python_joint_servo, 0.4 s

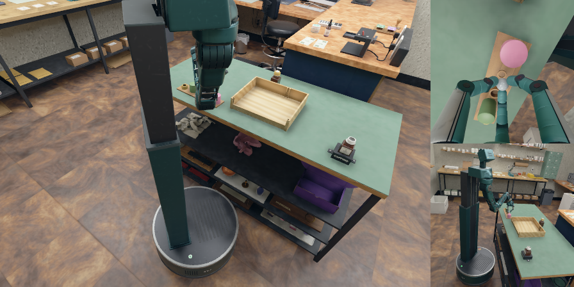R joints -82 25 99 -34 -99 -135, 200 438 72, 0 0 -100, -91 -41 0, 20, tips 0 -17 152, 16 9 152, -17 10 153. Torso joints 664. Base. Camera -137 -664 764, 24 67 -70, 95 -30 4
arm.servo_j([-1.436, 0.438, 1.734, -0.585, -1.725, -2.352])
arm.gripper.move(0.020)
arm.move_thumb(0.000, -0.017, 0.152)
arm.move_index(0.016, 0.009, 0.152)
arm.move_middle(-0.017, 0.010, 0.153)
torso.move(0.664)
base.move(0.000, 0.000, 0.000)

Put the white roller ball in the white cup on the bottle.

arm.servo_j([-1.255, 0.382, 2.033, -0.606, -1.915, -2.512])
arm.gripper.move(0.003)
arm.move_thumb(0.000, -0.006, 0.148)
arm.move_index(0.004, 0.002, 0.146)
arm.move_middle(-0.002, 0.001, 0.145)
